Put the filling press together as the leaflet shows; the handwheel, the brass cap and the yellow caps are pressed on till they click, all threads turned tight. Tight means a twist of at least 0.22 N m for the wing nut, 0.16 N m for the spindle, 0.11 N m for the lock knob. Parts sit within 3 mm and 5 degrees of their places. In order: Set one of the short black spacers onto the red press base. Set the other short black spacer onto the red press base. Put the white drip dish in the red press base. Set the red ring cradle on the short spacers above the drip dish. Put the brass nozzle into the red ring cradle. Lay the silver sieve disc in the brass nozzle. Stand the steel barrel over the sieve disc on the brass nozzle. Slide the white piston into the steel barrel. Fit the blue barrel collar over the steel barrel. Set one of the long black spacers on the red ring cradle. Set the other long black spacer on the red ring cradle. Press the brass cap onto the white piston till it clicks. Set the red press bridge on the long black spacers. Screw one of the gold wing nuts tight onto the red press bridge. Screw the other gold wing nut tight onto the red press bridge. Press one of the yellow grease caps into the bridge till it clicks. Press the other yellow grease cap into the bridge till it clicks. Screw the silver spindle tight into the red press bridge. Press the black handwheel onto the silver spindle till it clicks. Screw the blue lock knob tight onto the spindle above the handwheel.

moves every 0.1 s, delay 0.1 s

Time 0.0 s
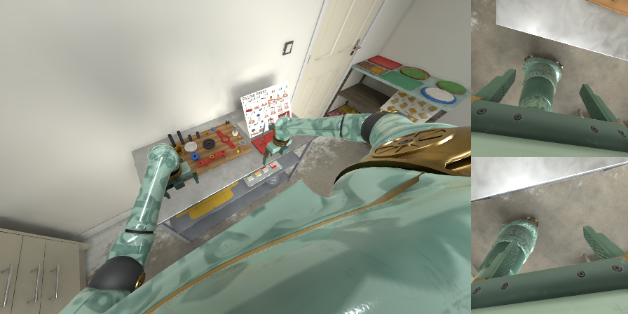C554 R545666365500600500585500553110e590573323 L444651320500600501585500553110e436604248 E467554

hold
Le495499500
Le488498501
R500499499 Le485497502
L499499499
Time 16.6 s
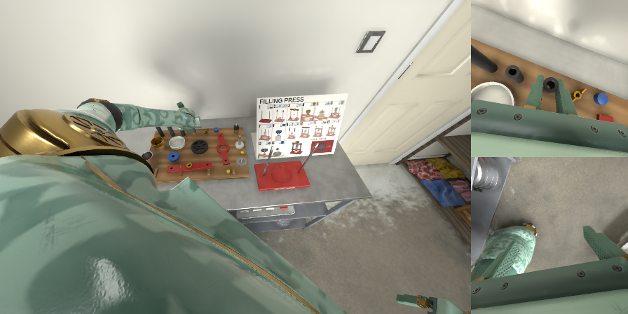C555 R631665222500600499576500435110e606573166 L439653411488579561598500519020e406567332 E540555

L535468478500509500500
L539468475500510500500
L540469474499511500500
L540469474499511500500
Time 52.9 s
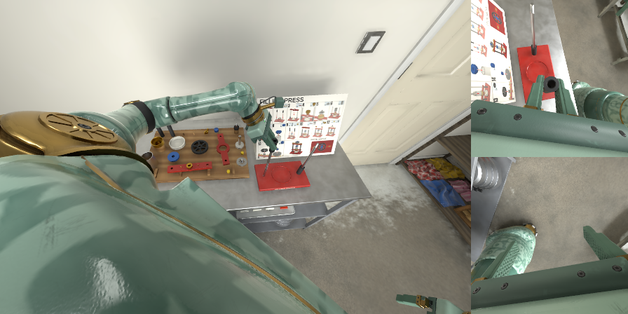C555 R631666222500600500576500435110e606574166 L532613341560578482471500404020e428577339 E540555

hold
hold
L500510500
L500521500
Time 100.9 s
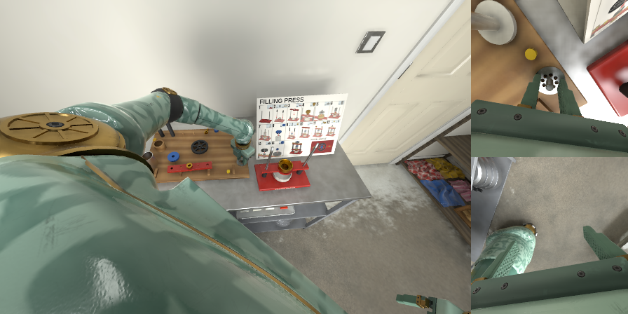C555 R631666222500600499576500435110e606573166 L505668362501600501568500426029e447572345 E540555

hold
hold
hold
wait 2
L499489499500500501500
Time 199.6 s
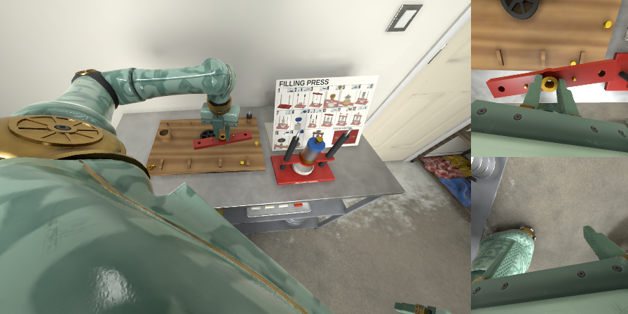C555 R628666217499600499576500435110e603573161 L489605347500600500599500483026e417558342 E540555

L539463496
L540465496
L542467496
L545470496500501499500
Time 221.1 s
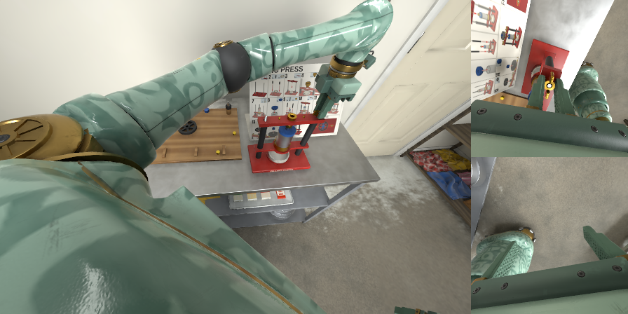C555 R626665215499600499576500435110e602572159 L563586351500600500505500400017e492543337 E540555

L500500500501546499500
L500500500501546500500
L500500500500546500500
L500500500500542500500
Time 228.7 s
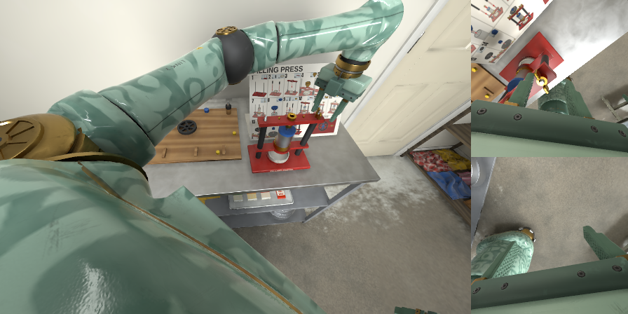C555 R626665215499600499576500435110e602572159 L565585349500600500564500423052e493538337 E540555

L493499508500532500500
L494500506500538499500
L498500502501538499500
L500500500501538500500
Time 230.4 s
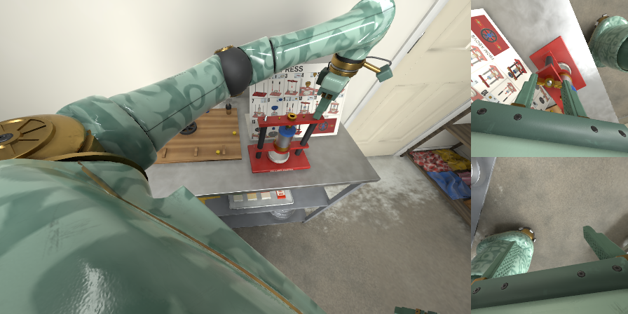C555 R626665215499600499576500435110e602572159 L563585351500600500416500446041e493546337 E540555

L500500501501550499500
L500500501501538499500
L500500501501525499500
L501500501501519499500
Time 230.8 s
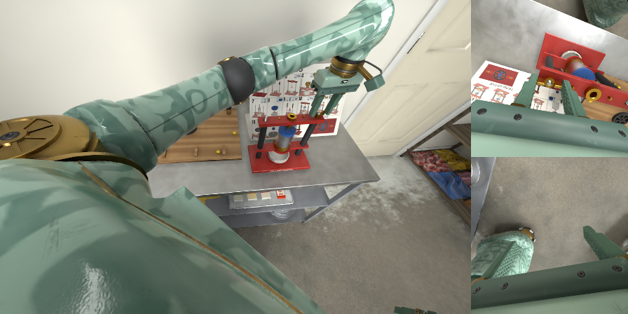C555 R626665215499600499576500435110e602572159 L563585351500600500401500490041e495549335 E540555

L501500501501519499500
L501500501500519499500
L501500501500517499500
L501500501501511499500
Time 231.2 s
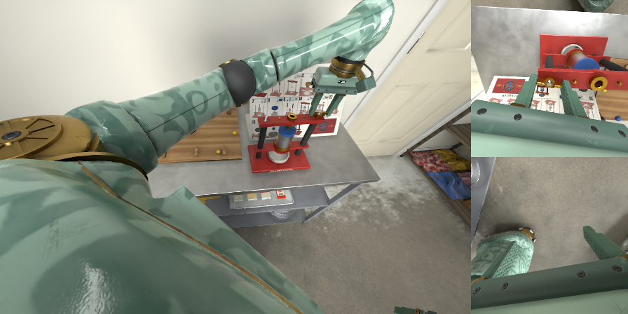C555 R626665215499600499576500435110e603572159 L563585351500600500401500517041e495550335 E540555

hold
hold
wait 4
L500500500500500500500
hold
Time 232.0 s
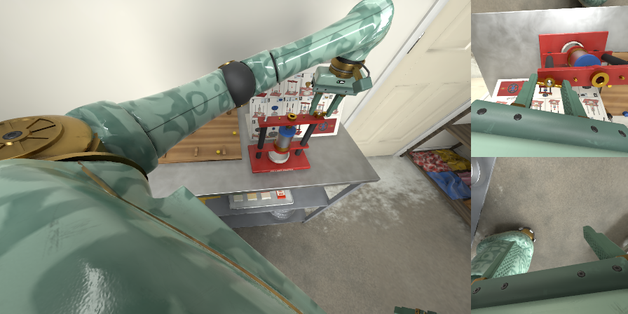C555 R626665215499600499576500435110e603572159 L563585351500600500402500519041e495551335 E540555

hold
hold
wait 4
L500500500500500500511
hold
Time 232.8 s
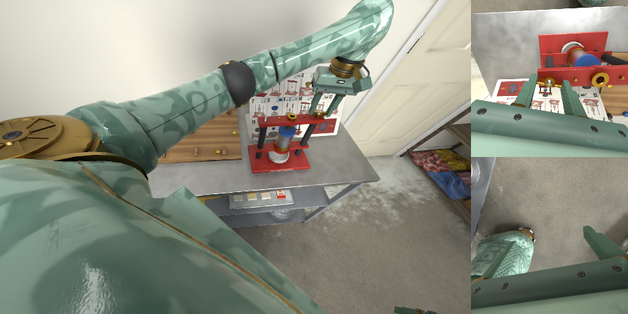C555 R626665215499600499576500435110e602572159 L562585351500600500402500519045e495551335 E540555

hold
hold
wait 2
L500489500500501500500
L499478501500500500500
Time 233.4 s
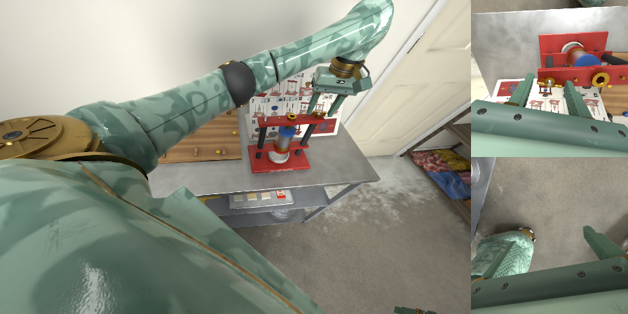C555 R626665215499600499576500435110e602572159 L562585351500600500402500519052e495549335 E540555

L494472500500495500500
L487472501500489500500e484475512
L473480502500485499500
L461493502500483500482
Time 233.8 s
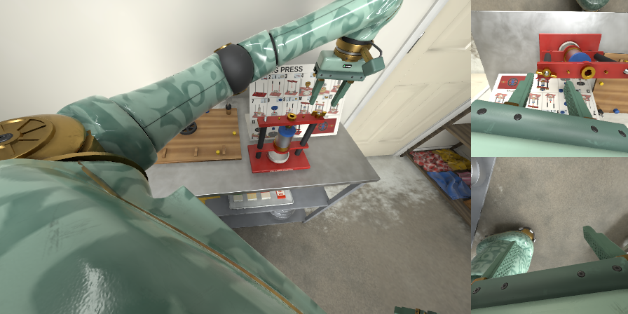C555 R626665215499600499576500435110e602572159 L559573352500600500400500508052e488541340 E540555

L452505502500483500500
L448512502499484500500
L447516502499484501500
L447517503499485501500
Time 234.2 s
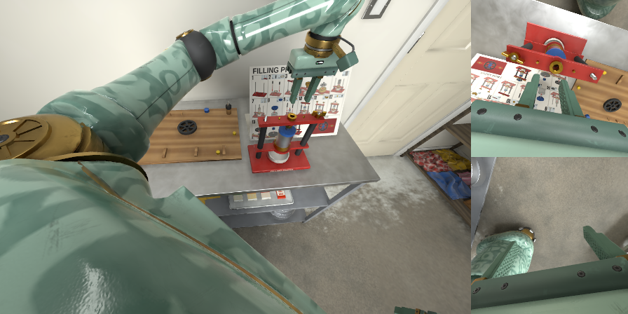C555 R626665215499600499576500435110e602572159 L538576353501600501401501483034e465542349 E540555

L447517503499485501500
L447517502499484501500
L447517502499484500500
L447517503499485500500e447510493
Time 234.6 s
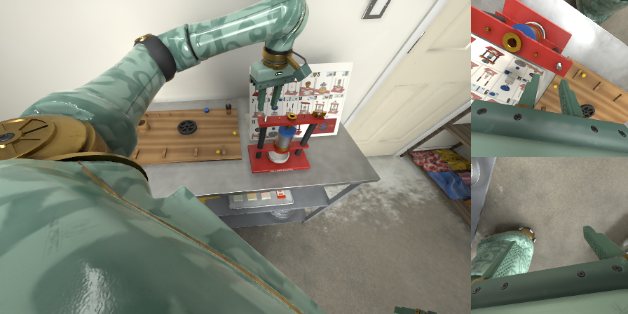C555 R626665215499600499576500435110e602572159 L515583354501600501408501461034e441545350 E540555

L447517503499485501500
L447517503500485501500
L447517503500484500500
L448516502500484500500
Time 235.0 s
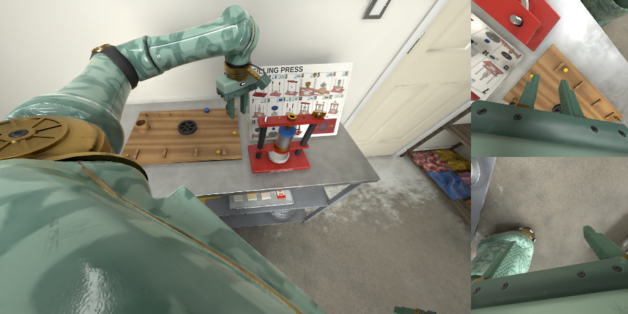C555 R626666215499600499576500435110e602572159 L489592356501600500422501438034e418548344 E540555

L448516502500485501500
L448516503500485501500
L448516503500485500500
L448516503500485500500
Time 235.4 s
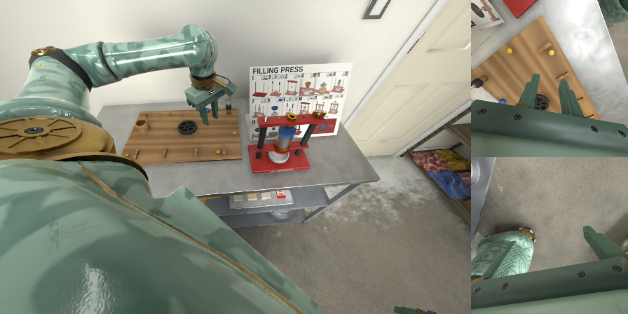C555 R626666215499600499576500435110e602572159 L469598357500600501436501423034e398542332 E540555

L447516503500485500500
L448516503500485500500
L449516503500485501500
L448516503500484501500
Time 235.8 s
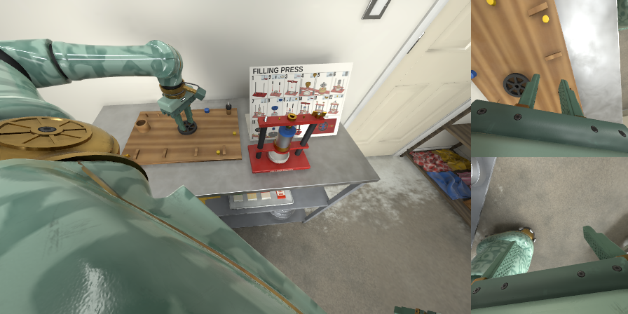C555 R626666215499600499576500435110e602572159 L446606359501600501455501411034e386533319 E540555

L448516502500485500500e485487474
L448515502500485500500
L448515503500485500500
L449516503500485500500
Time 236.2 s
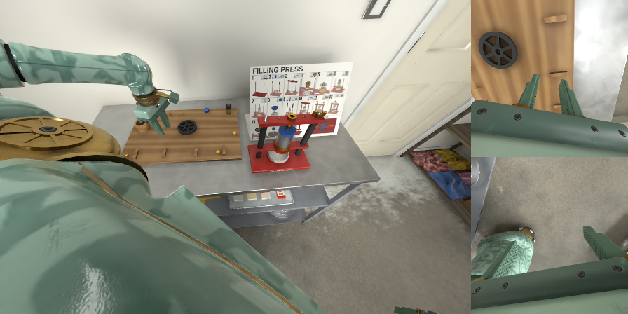C555 R626665215499600499576500435110e603572159 L424612360500600500477500403034e380527309 E540555

L448516503500484500500
L448516503500485500500
L450515502500485501500e496502492
L454514502500486501500
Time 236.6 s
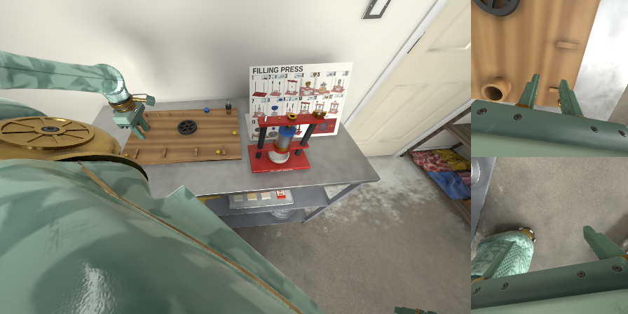C555 R626665215499600499576500435110e602572159 L401620362501600500500500400034e378526304 E540555

L464511502500490500500
L476507501501493500500
L488503500
L496500500500499501500
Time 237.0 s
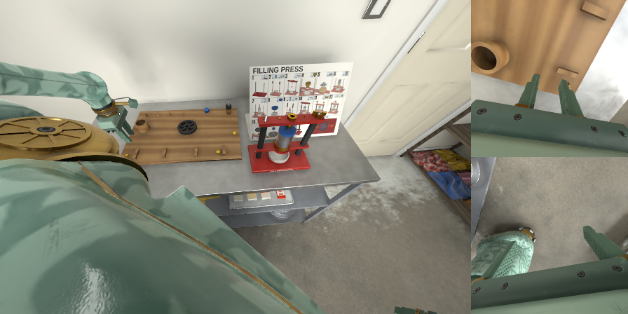C555 R626665215499600499576500435110e603572159 L387624363501600500515500401034e378527304 E540555

hold
L501500500
B499500500
B491498501
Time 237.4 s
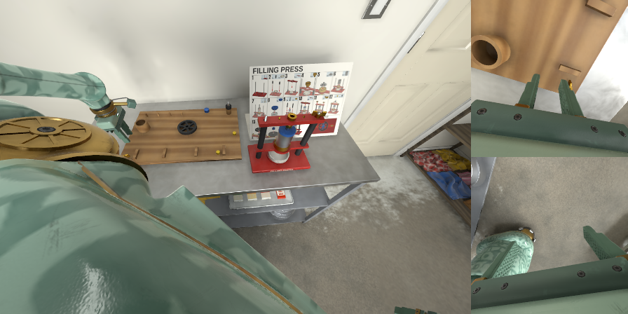C555 R626665215499600499576500435110e602572159 L387624363500600500515500401034e378527304 E540555

B477495502
B468493503
B468493503
B478495503
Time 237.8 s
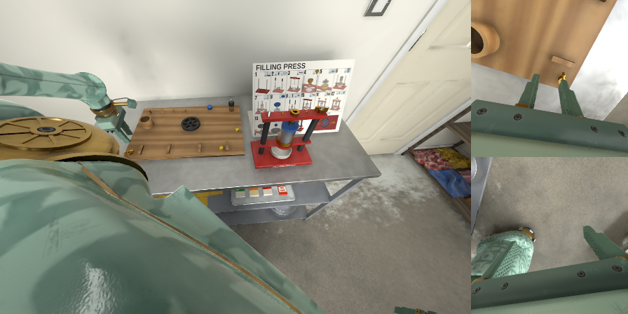C555 R626665215499600499576500435110e602572158 L387624363500600500515500401034e377527303 E540555

hold
hold
hold
hold
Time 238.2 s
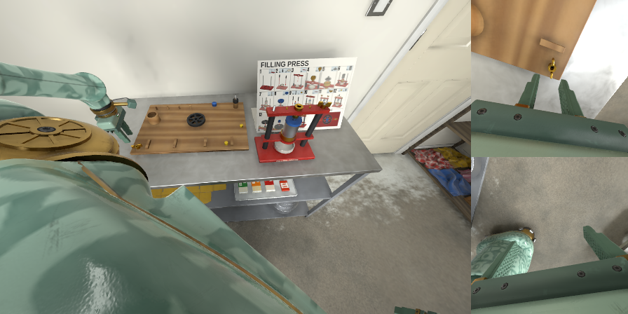C555 R626665215499600499576500435110e602572158 L387624362500600500515500401034e377527303 E540555

hold
hold
hold
L502505500500499500500
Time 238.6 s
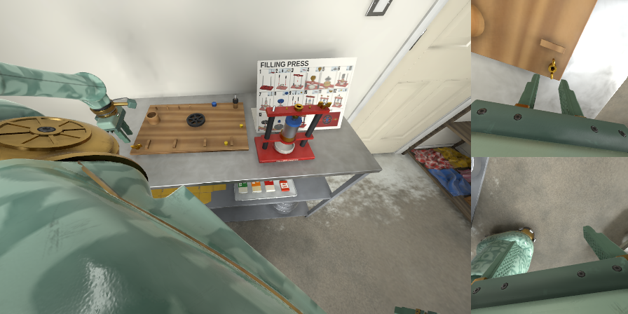C555 R626665215499600499576500435110e602572159 L387624363500600500515500401034e378527304 E540555

L504510500500498500500
L503511500500498500500
L501509500
L500505500
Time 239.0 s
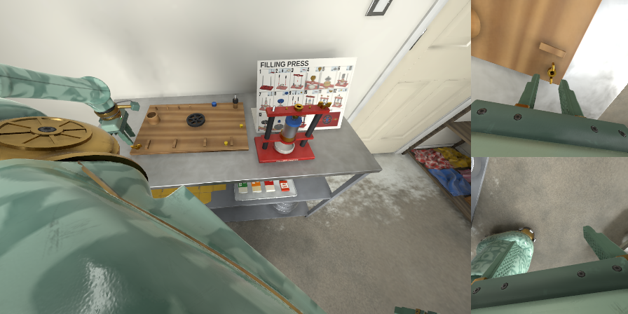C555 R626665215499600499576500435110e602572159 L388629363500600500518500402034e379528306 E540555

hold
hold
L501504499500497500500
L501510498499494500500
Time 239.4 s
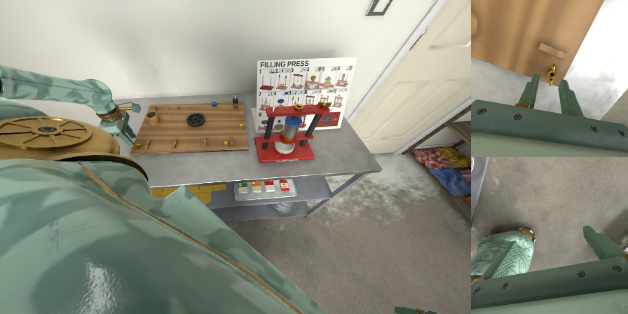C555 R626665215499600499576500435110e602572159 L388629363500600500518500402034e379529307 E540555

L501516497499494500500
L501519497500495500500
L501516499500497500500
L500511499
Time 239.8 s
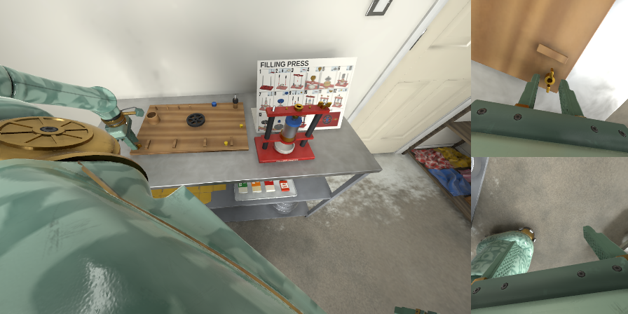C555 R626665215499600499576500435110e602572159 L389637362500600499527499404034e381531311 E540555

L500506500
hold
hold
L500500499500500500473
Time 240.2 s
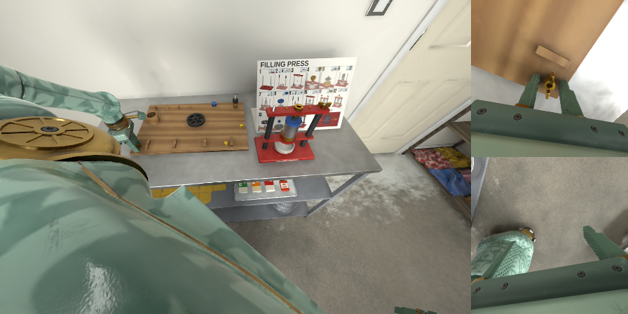C555 R626665215499600499576500435110e602572159 L389639362500600499527499404034e381532312 E540555

hold
hold
hold
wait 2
L500491500
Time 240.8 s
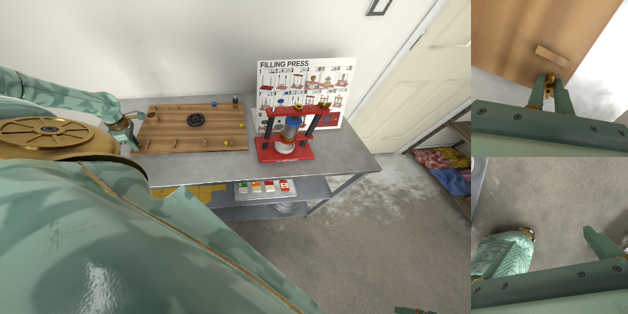C555 R626665215499600499576500435110e602572159 L389639361500600499527499404017e381532312 E540555

L500482500501500500500
L500475500
L500471500
L500475500
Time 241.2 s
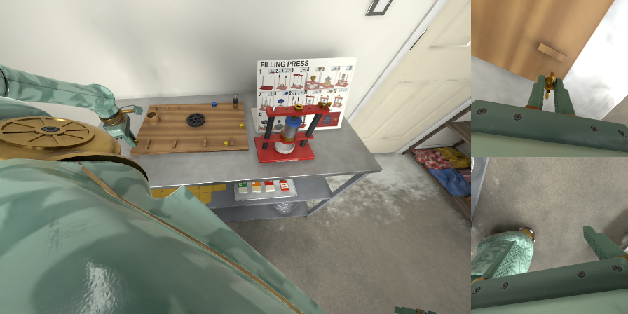C555 R626665215499600499576500435110e602572159 L389628362500600500527500404017e379527307 E540555

L500482499
L500491500
L500497500
Le499503499
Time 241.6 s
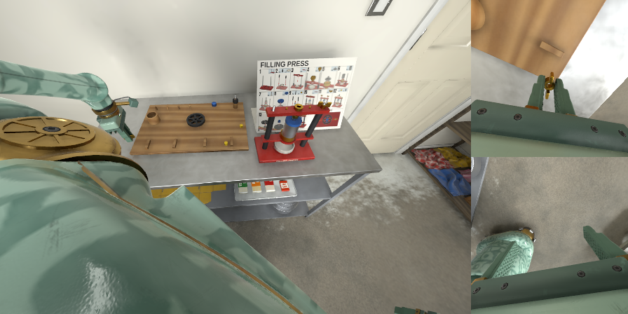C555 R626665215499600499576500435110e602572159 L389624362500600500527500404017e378525305 E540555

hold
hold
L500500500
L503500502
L508502507
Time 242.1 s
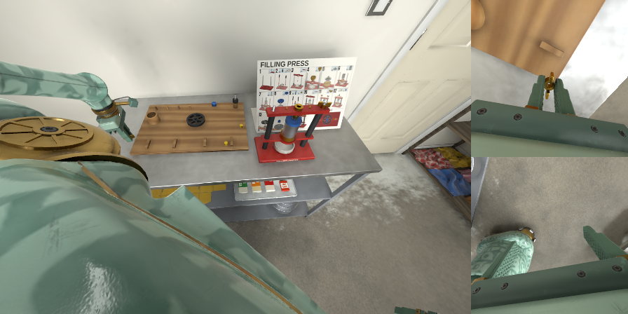C555 R626665215499600499576500435110e602572159 L389624362500600500527500404017e378526304 E540555

L517504513500502500500e504510512
L526505519500503500500e506515517
L535504526500503500500e510518523
L545503531500504500500e515520529
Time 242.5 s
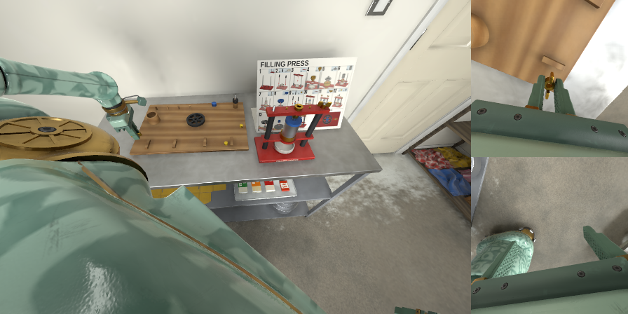C555 R626665215499600499576500435110e603572159 L398626368500600500524500403017e381532312 E540555

L554500534500505500500e520522533
L563496536501506500500e526522536
L570492535501506500500
L577486533500506500500
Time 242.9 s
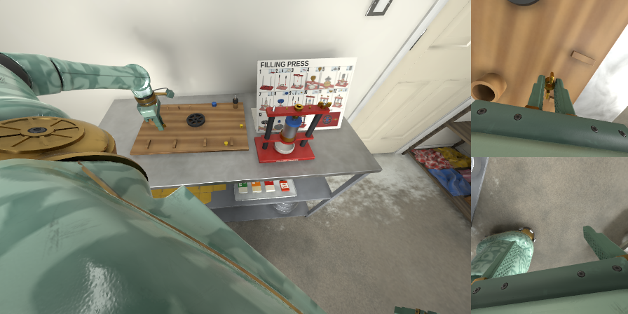C555 R626665215499600499576500435110e603572159 L423626383500600500516500401017e393542328 E540555

L583479531500507500500
L585473526501508500500e553509536
L586467520501508500500
L584462513500508500500
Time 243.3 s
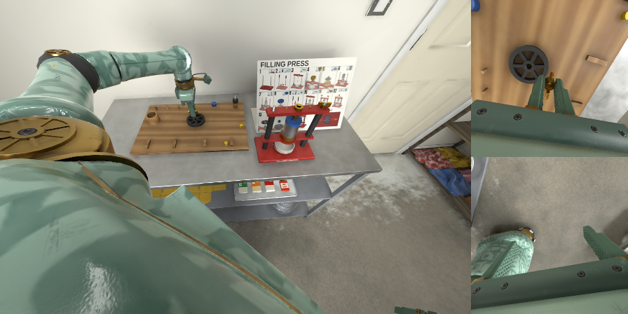C555 R626665215499600499576500435110e602572159 L460616396500600500505500400017e416547343 E540555

L581461507500508500500
L578458501501507499500e560493516
L571457495501507499500e556492510
L563459491500507500500e553488504
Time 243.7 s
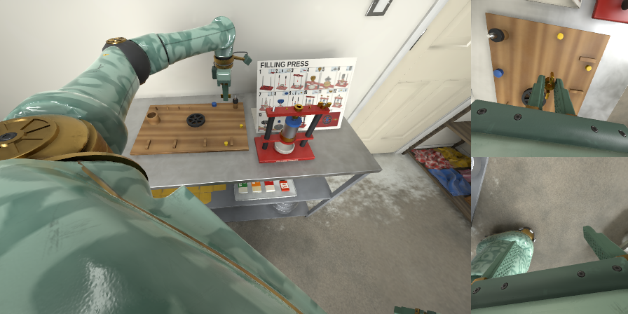C555 R626666215499600499576500435110e602572159 L495598398500600500494500400017e443544351 E540555

L556462488500506500500e551487501
L548466486500506500500e543488497
L539471486500505499500e535489496
L530476488500504499500e526490495
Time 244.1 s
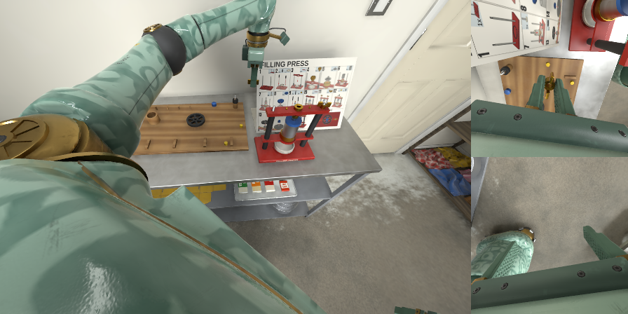C555 R626665215499600499576500435110e602572159 L520580392500600500484500401017e462538350 E540555

L520483491500503500500e520492496
L512489494
L505495497
hold
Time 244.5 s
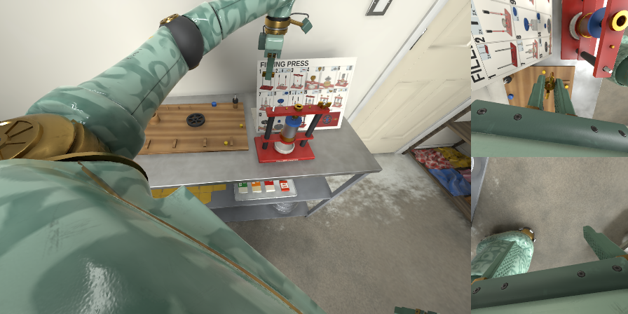C555 R626665215499600499576500435110e602572159 L526575389500600500481500402017e468535348 E540555

hold
L501501490
L502502479
L501502468
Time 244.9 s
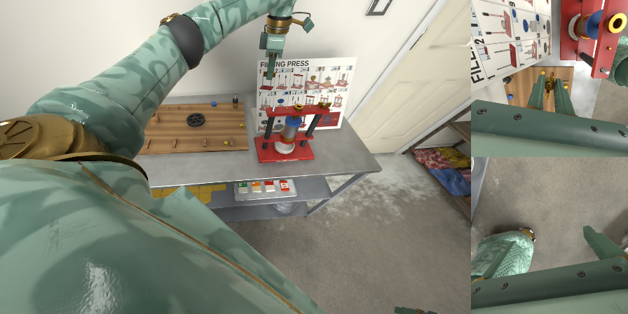C555 R626665215499600499576500435110e602572159 L527576385500600501481500402017e465536349 E540555

L502503458
L503504455
L503504456
L502504466
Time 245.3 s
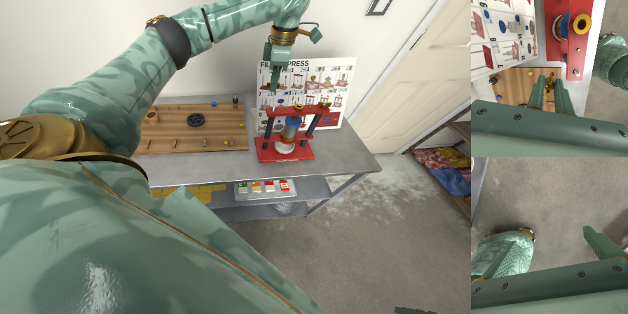C555 R626665215499600499576500435110e602572159 L528577369500600501481501402017e458537350 E540555

L501504477
L500503488
hold
hold
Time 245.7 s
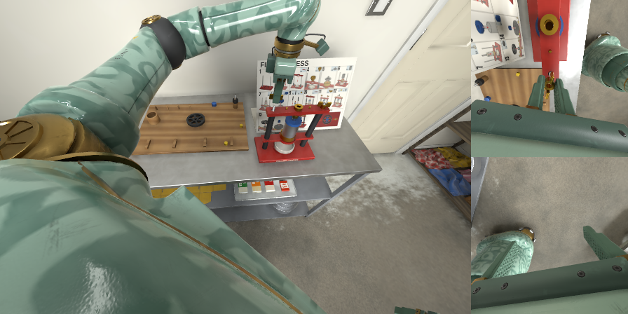C555 R626665215499600499576500435110e602572159 L528579360500600500481500402017e457537350 E540555

hold
L500501500
L500503500500500499500
L500504499
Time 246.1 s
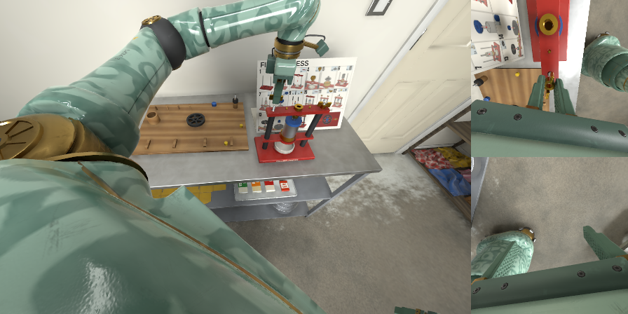C555 R626665215499600499576500435110e602572159 L528580360501600500481500402017e457537350 E540555

L499504499
L499505499
L500505499
L500504500
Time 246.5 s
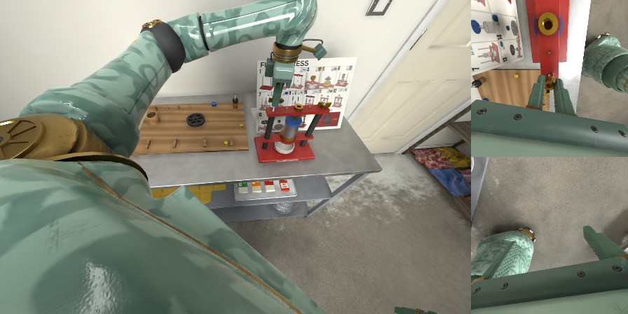C555 R626665215499600499576500435110e602572159 L528582360501600500481500402017e457539351 E540555

L500504500
L500504500
L499505499
L499507499
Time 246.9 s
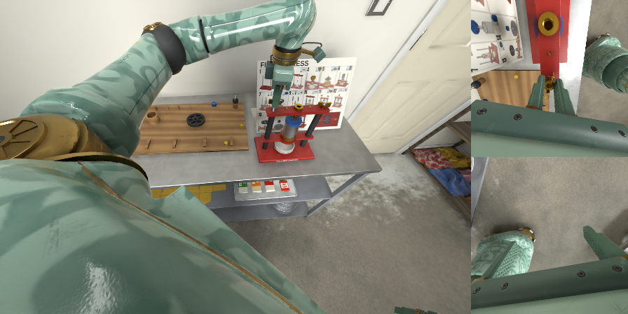C555 R626665215499600499576500435110e602572159 L528583360502600500481501402017e457540351 E540555

L500500500
hold
hold
hold
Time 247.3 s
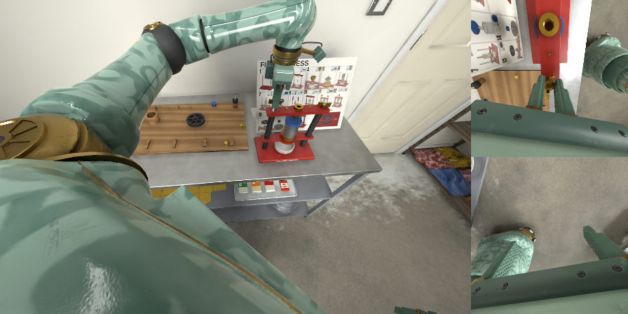C555 R626665215499600499576500435110e602572159 L528583360501600500481500402017e457539350 E540555

hold
hold
L499498499
L499497499
L499497499
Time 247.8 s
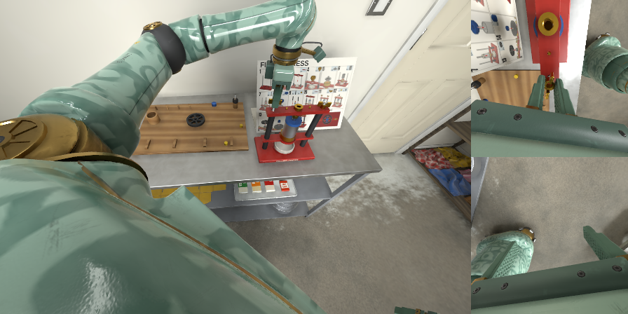C555 R626665215499600499576500435110e602572159 L528582360501600500481500402017e457539351 E540555

hold
L500499500
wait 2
L500501500
L500502499500500501500
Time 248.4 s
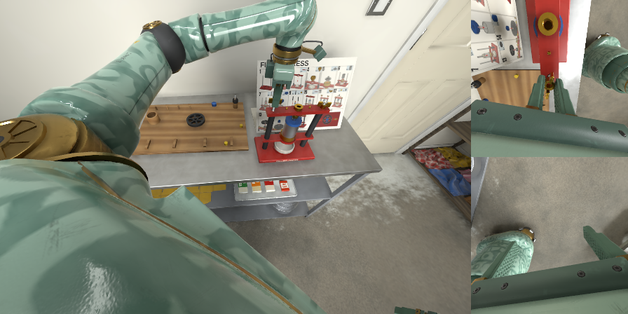C555 R626665215499600499576500435110e602572159 L528582360501600500481500402017e457539351 E540555

L500504499
L500504500
L500505500
L500507500
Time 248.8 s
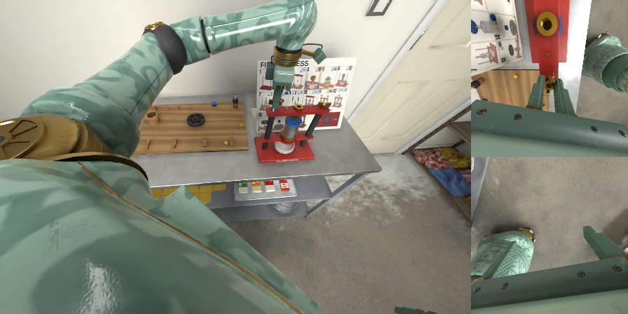C555 R626665215499600499576500435110e602572159 L529585360500600500481500402017e457540351 E540555

L500506500
L500504500
L500502501
hold
